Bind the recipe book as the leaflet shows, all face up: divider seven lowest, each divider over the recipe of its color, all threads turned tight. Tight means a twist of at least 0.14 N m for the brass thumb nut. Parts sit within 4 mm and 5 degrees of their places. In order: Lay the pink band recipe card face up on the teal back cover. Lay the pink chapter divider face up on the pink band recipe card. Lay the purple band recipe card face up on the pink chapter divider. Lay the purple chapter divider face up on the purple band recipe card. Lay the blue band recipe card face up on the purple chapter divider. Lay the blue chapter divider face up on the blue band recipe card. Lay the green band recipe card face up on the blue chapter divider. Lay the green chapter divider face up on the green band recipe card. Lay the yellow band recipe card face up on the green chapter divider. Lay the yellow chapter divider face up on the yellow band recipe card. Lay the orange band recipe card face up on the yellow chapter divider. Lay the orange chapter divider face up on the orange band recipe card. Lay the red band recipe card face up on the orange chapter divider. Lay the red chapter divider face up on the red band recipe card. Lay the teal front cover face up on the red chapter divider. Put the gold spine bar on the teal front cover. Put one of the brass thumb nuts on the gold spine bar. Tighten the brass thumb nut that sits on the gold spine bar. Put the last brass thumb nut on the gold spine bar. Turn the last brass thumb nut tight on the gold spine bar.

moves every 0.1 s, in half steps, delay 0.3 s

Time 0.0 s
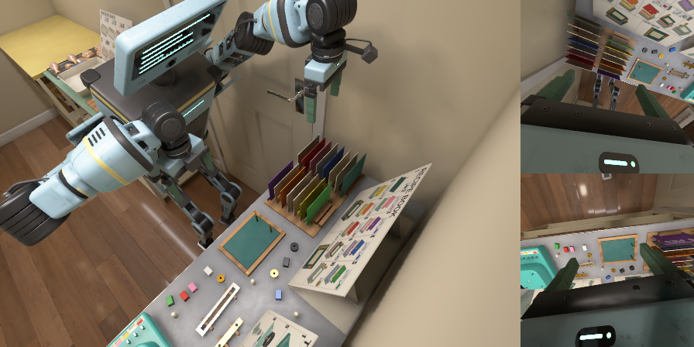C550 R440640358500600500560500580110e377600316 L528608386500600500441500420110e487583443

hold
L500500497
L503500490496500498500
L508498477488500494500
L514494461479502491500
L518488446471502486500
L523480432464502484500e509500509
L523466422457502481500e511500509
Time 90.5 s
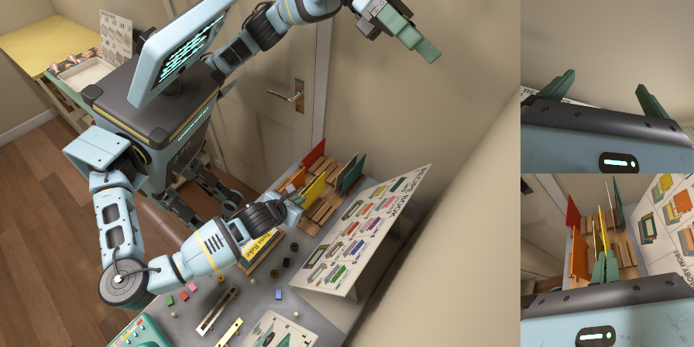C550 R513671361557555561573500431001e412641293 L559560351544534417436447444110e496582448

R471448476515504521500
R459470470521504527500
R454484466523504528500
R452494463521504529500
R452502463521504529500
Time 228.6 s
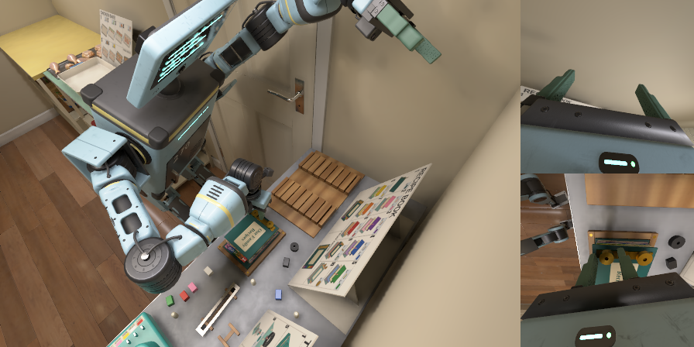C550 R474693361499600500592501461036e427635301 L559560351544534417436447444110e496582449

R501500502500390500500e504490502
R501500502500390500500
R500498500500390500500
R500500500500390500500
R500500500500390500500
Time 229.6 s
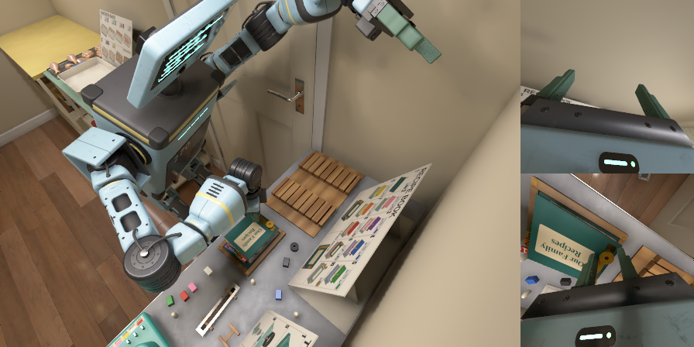C550 R474693362500600499490501600036e427633301 L559560351544534417436447444110e496582448

hold
R500500500
hold
hold
R500500500500548500500
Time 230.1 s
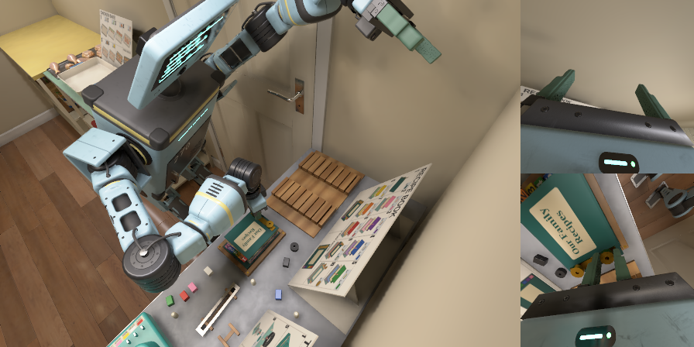C550 R474693362500600499451501587022e427633301 L559560351544534417436447444110e495582448

R502500499500596500500e501498502
R502500499500612500500
R502500499500612500500
R500500500500614500500
R500500500500614500500e500500500
R500500500500614500500
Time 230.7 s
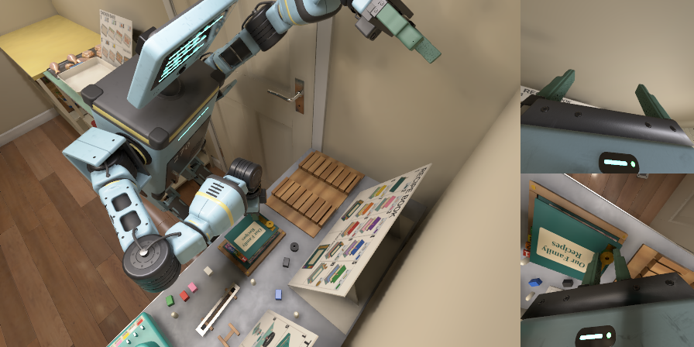C550 R474693361500600499515501599022e427633301 L559560351544534417436447444110e496582448

R502500499500614500500
R502500499500614500500
R500500500500614500500e501500502
R500500500500614500500
R500500500500612500500
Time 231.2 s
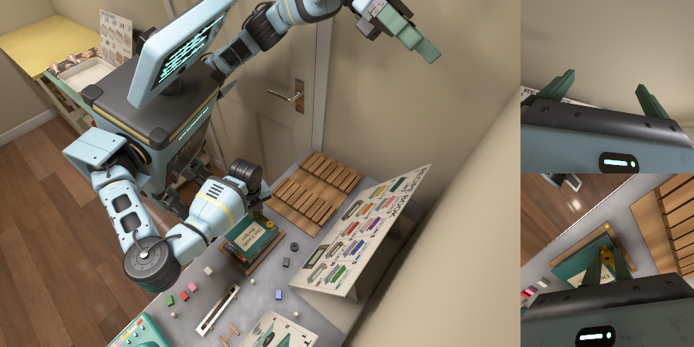C550 R474693361500600500594500534022e427634301 L559560351544534417436447444110e496582448

R500500500500612500500
R500500500500614500500
R500500500500614500500e500498500
R500500500500614500500
R500500500500614500500
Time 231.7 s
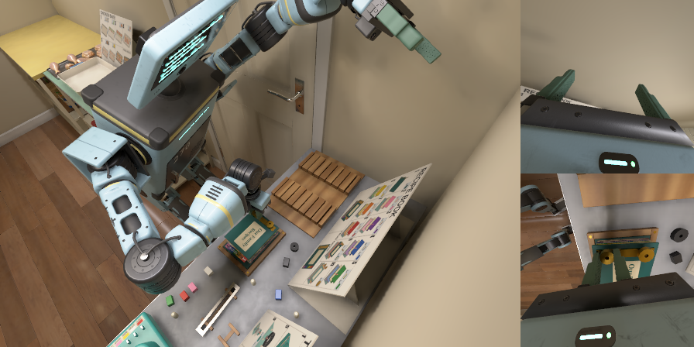C550 R474693361500600500576500435022e427635300 L559560351544534417436447444110e496582448

R499500498500614500500
R499500498500614500500
R500500500500614500500e501500502
R500500500500612500500
R500500500500606500500
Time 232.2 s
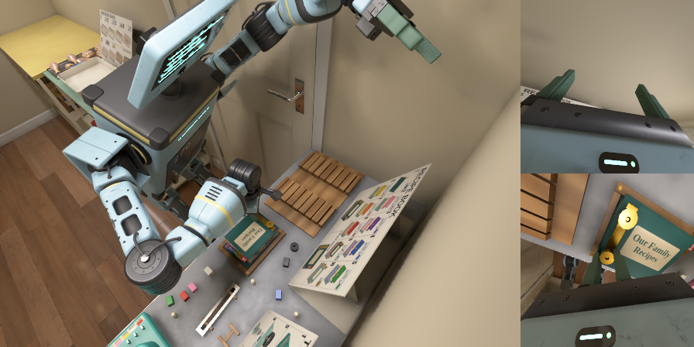C550 R474693361501600500479500402022e426637300 L559560351544534417436447444110e496582448

R500500500500580500500
R500500500500548500500
R500500500500522500500
hold
hold
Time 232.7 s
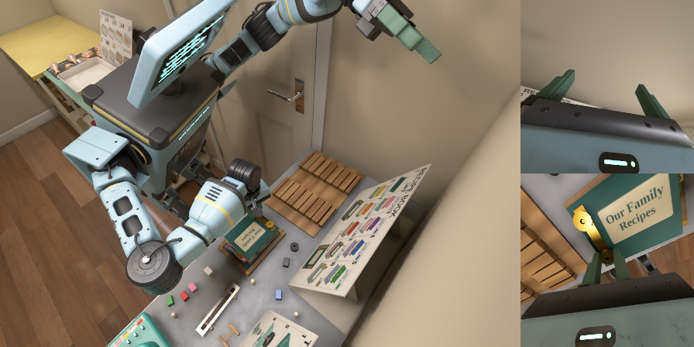C550 R474693361501600500411501454022e426638301 L559560351544534417436447444110e496582448

R500500500500508500500
R500500500500516500500
R500500500500524500500
R500500500500528500500
R500500500500518500500
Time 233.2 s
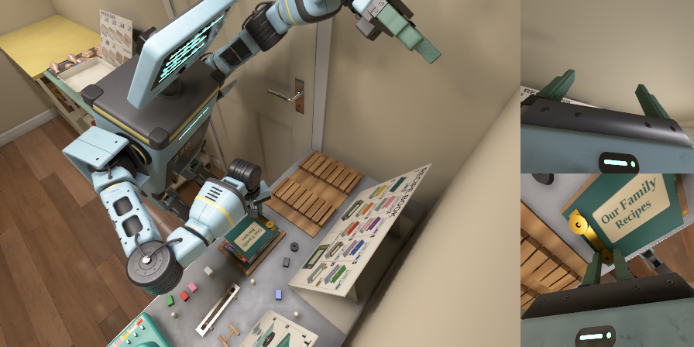C550 R474693361501600500407501463022e426638301 L559560351544534417436447444110e496582448

hold
hold
R498500501500508500500e500492500
R498500501500518500500
R500500500500524500500
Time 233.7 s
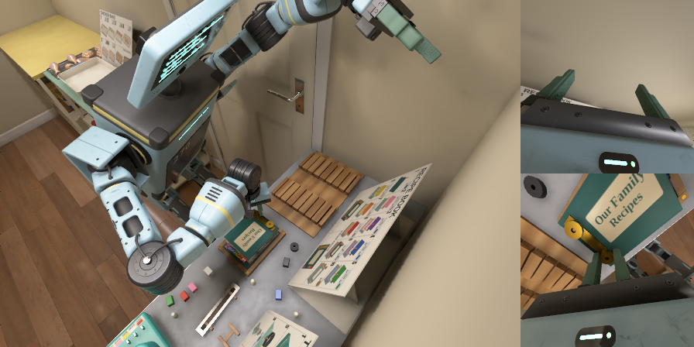C550 R474693361501600500403501478022e427639301 L559560351544534417436447444110e496582448

R500500500500526500500
R500500500500518500500
hold
hold
R500500500500508500500
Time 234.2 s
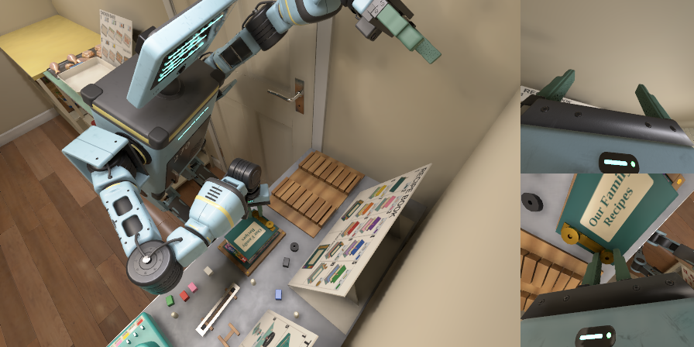C550 R474693362501600500400501496022e427638301 L559560351544534417436447444110e496582449

R500500500500516500500
R500500500500524500500
R500500500500528500500
R500500500500518500500
hold
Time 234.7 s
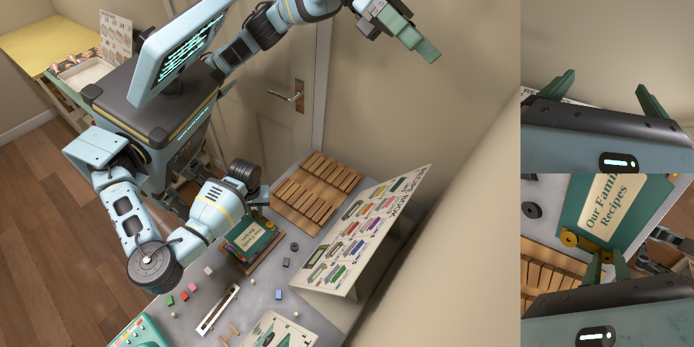C550 R474693362501600500400501505022e427639301 L559560351544534417436447444110e496582449

R500500500500502500500
hold
hold
R500500500500500500514
hold
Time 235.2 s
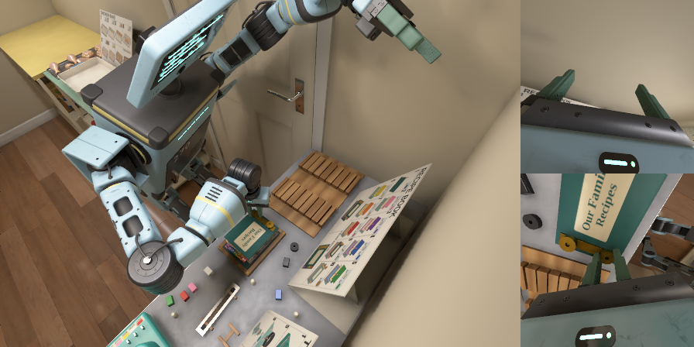C550 R474693362501600500401501516022e427639301 L559560351544534417436447444110e496582449

hold
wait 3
R500500500500492500500
R500500500500460500500
R500500500500424500500
R499500498500408500500e499490498
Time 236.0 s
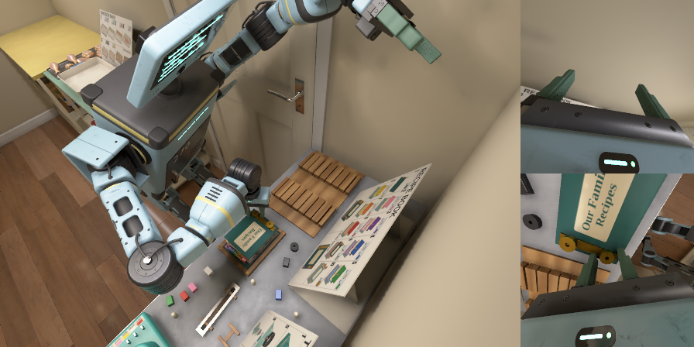C550 R474693362501600500401501516036e427639301 L559560351544534417436447444110e496582449

R499500498500404500500
R500500500500404500500
R500500500500404500500
R500500500500404500500
R499500498500408500500e499490498
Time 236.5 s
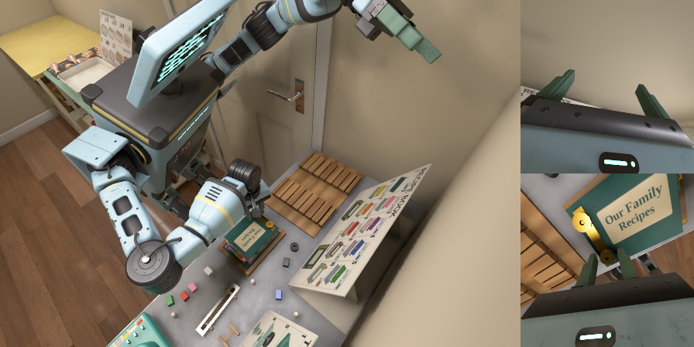C550 R474693361501600500417500445036e426638301 L559560351544534417436447444110e496582449

R499500498500430500500
R500498500500456500464
R500500500501478502500
hold
hold
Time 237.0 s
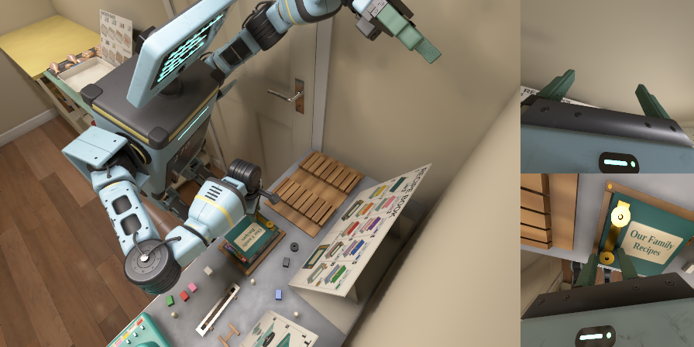C550 R474693361500600500478500402036e426636300 L559560351544534417436447444110e496582449

R500500500500502500500
R500500500500510500500
R500500500500516500500
R500500500500524500500
R500500500500528500500
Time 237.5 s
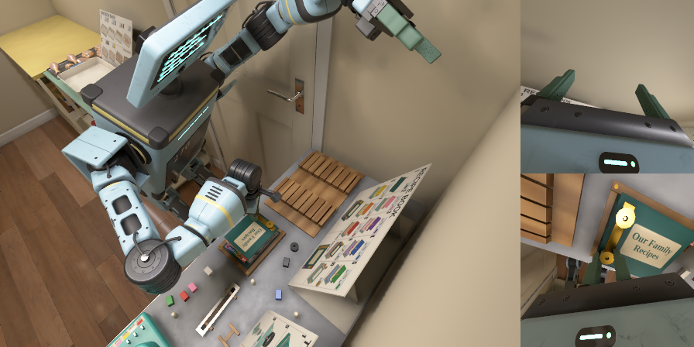C550 R474693361500600500483500401022e426636300 L559560351544534417436447444110e496582449

R500500500500518500500
hold
hold
R500500500500508500500
R500500500500518500500
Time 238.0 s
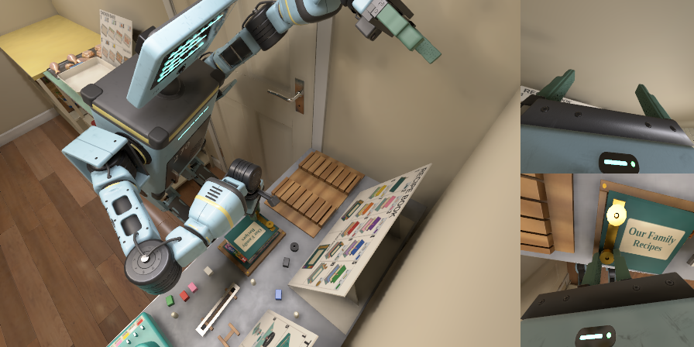C550 R474693361500600500466500406022e426637300 L559560351544534417436447444110e496582449

R500500500500524500500
R500500500500528500500
R500500500500518500500
hold
hold
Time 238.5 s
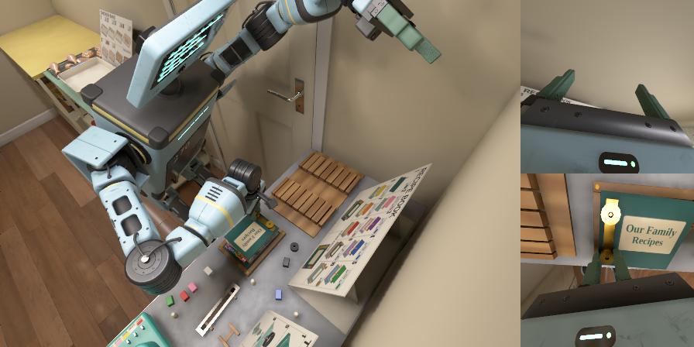C550 R474693361500600500453500412022e426637300 L559560351544534417436447444110e496582449

R500500500500508500500
R500500500500518500500
R500500500500524500500
R500500500500526500500e499496498
R500500500500518500500
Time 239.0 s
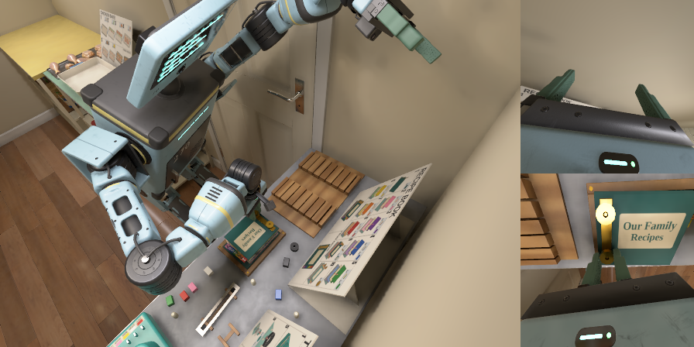C550 R474693361500600500445500417022e426638300 L559560351544534417436447444110e496582449

hold
R500500500500502500500
hold
hold
R500500500500500500514
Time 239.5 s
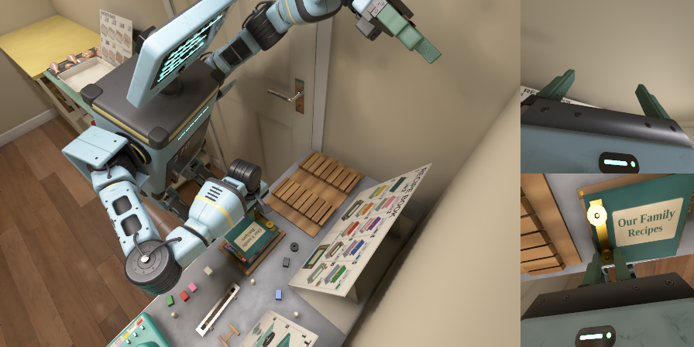C550 R474693361500600500433501426022e426637300 L559560351544534417436447444110e496582449

hold
hold
hold
R500500500500492500500
R500500500500452500500
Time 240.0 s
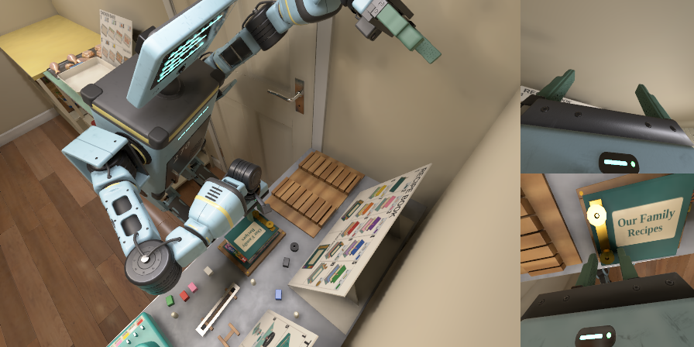C550 R474693361500600501433501426036e426637300 L559560351544534417436447444110e496582449

R500500500500410500500
R500500500500392500500e503492500
R502500499500388500500
R502500499502386499500
R502500499502386499500
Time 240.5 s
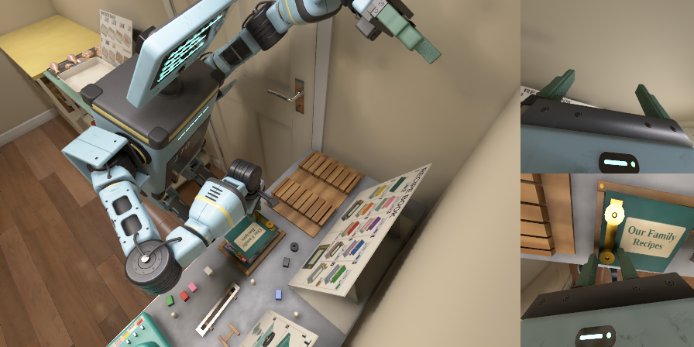C550 R474693361500600500472500404036e426637301 L559560351544534417436447444110e496582449

R500500500500386500500e499492498
R500500500500386500500
R500500500500386500500
R500502500500384500500e503494500
R501500502500404500500
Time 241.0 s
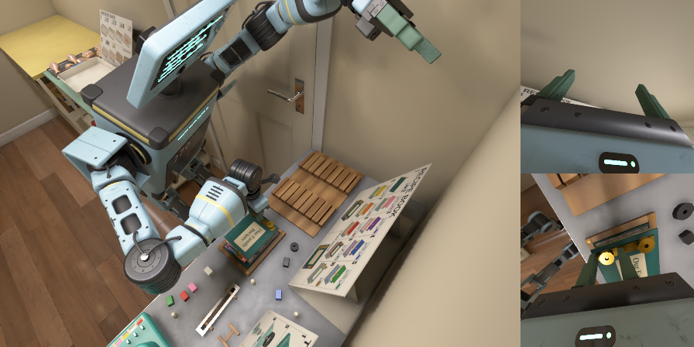C550 R474693361500600500570500429036e427636301 L559560351544534417436447444110e496582449

R500498500500438500464
R500498500500470500500
R500500500500490500500
hold
hold
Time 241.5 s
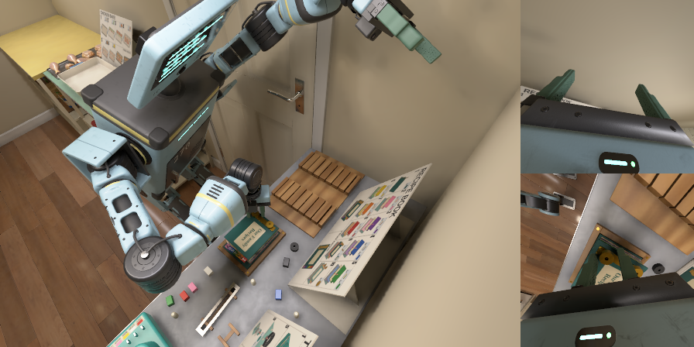C550 R474693361500600500600500503028e427634301 L559560351544534417436447444110e496582448

R500502500500528500500
R500502500500570500500
R500502500500596500500e500500500
R500500500500604500500
R500500500500606500500
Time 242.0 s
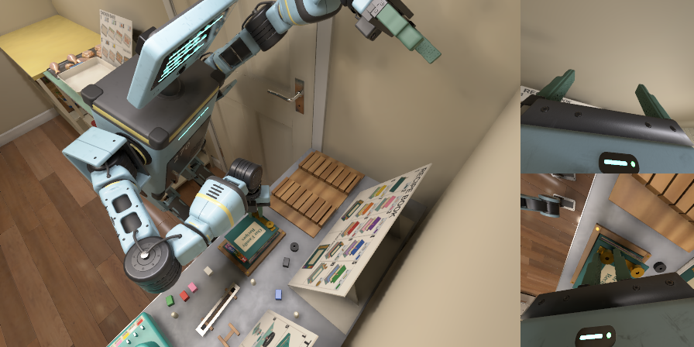C550 R474693361500600500599500489022e427635301 L559560351544534417436447444110e496582448

R499500498500606500500
R499500498500606500500
R498500501500608500500e496502498
R498500501500608500500
R498500501500608500500
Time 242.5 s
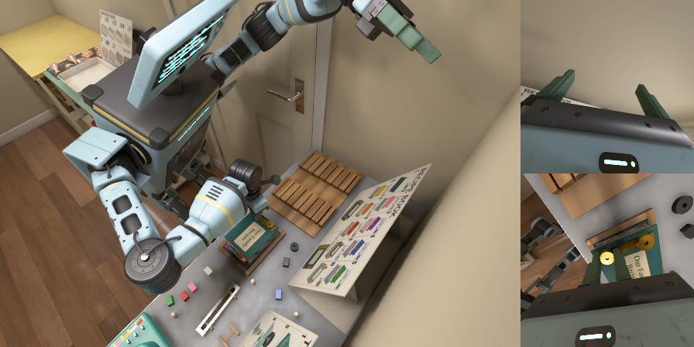C550 R474693361500600500548500412023e427636300 L559560351544534417436447444110e496582448

R500502500500608500500e500502500
R500500500500606500500
R500500500500606500500
R500500500500608500500
R500500500500588500500
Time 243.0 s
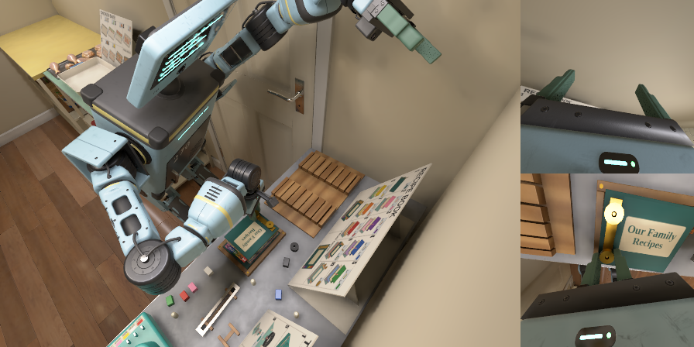C550 R474693361501600500452501412025e426637300 L559560351544534417436447444110e496582449

R500500500498558501500e503498500
R499500498500532500500
hold
hold
R499500498500502503518
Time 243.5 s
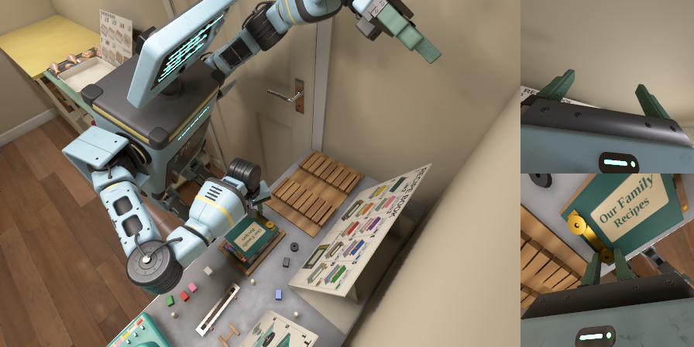C550 R474693362501600500405501468024e427638301 L559560351544534417436447444110e496582449

hold
R500500500500500500500
hold
hold
R498486501
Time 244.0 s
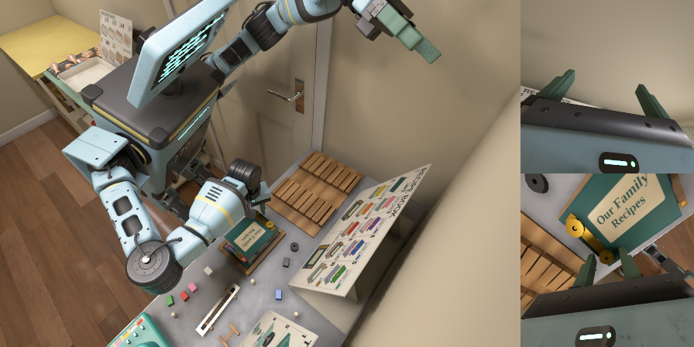C550 R474693361500600500404500471042e426638301 L559560351544534417436447444110e496582448

R500462500
R497442500
R492434499
R482428496
R473420493
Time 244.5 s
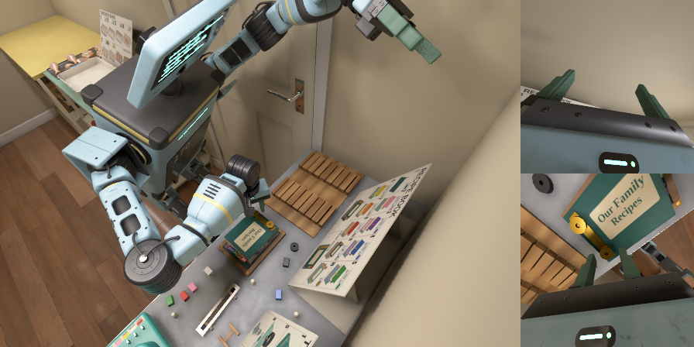C550 R474687361501600500404501471042e427636300 L559560351544534417436447444110e496582448

R468416493e481450491
R467416494
R475438496
R489474498
hold
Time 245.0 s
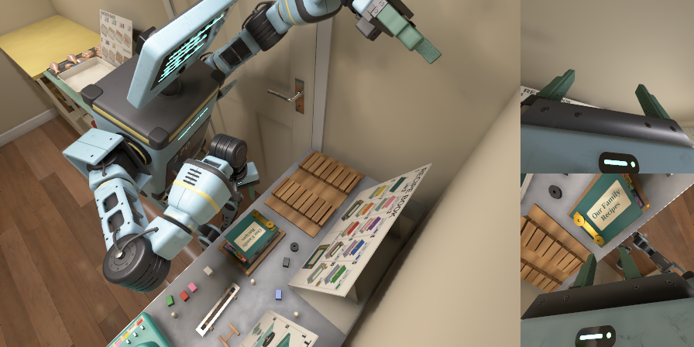C550 R467666360501600500404501471042e423625298 L559560351544534417436447444110e496582448

hold
R500500500
hold
hold
hold
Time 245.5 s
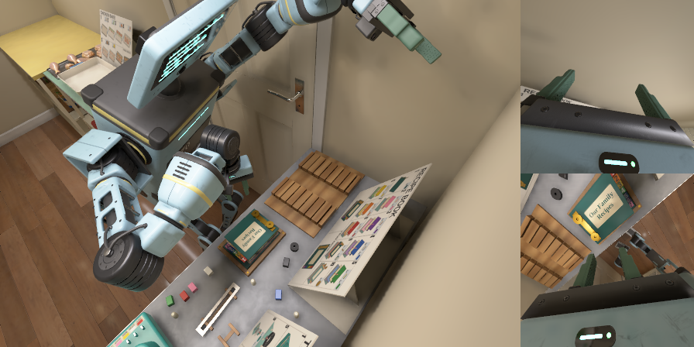C550 R465660360501600500404501471042e422621298 L559560351544534417436447444110e496582448

hold
hold
hold
hold
hold
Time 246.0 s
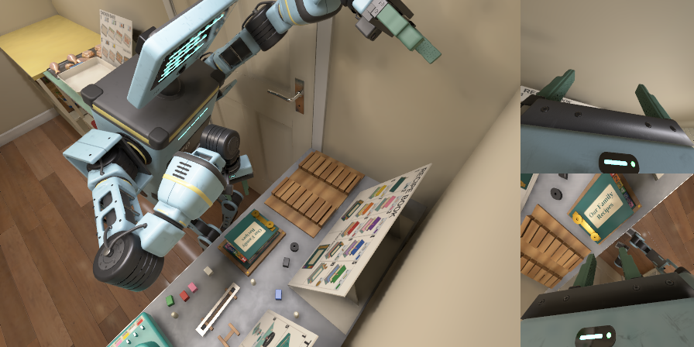C550 R465660360501600500404501471042e422621298 L559560351544534417436447444110e496582448

hold
hold
hold
hold
hold
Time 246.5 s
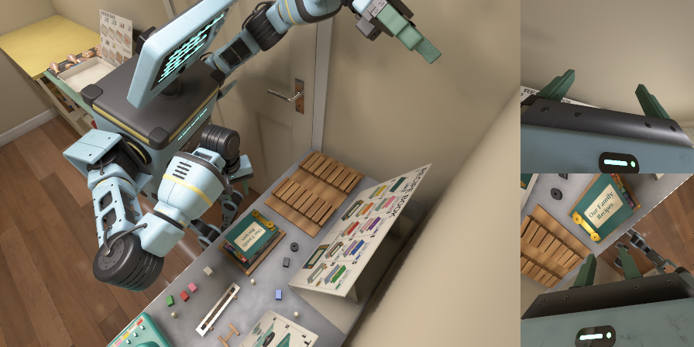C550 R465660360501600500404501471042e422621298 L559560351544534417436447444110e496582448

done
